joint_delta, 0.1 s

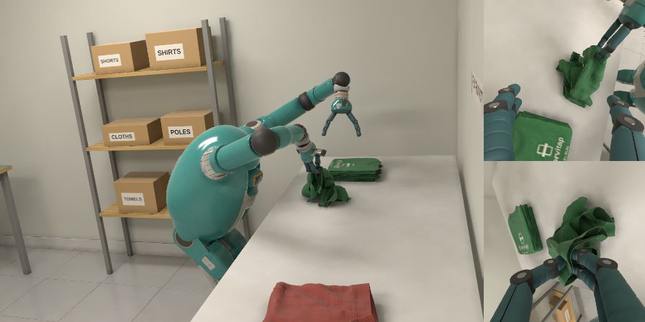R joints 136 66 -88 128 -83 43 20, 422 34 159, 17 59 -79, -21 -76 -61, 0, tips 0 -4 142, 12 7 145, -12 7 145. L joints 126 80 -64 94 -56 94 -114, 504 186 269, 1 -40 -92, -97 -23 9, 126, tips 0 75 146, 12 -74 147, -12 -74 146. Torso joints 360. Base. Camera 869 -2011 809, -34 90 -27, 94 33 -11

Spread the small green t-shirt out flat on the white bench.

R522537513499548498466500t500518490i500482491m500483492 L472534521497537477451500t500499500i500501499m500500500 B500500500
